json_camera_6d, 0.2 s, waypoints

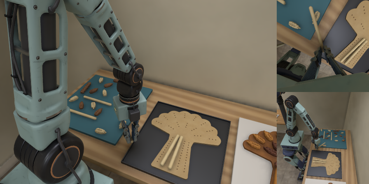R -27 163 772, 0 79 61, 93 -22 28, 12. Base. Camera 674, -1 -80 -60
{"arm": {"position": [-0.027, 0.163, 0.772], "rotation": [-0.362, -0.571, 0.737, 0.932, -0.224, 0.284], "gripper": 0.012}, "base": [0.000, 0.000, 0.000]}

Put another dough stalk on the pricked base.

{"arm": {"position": [0.076, 0.204, 0.733], "rotation": [0.071, -0.609, 0.790, 0.997, 0.033, -0.064], "gripper": 0.011}, "base": [0.000, 0.000, 0.000]}
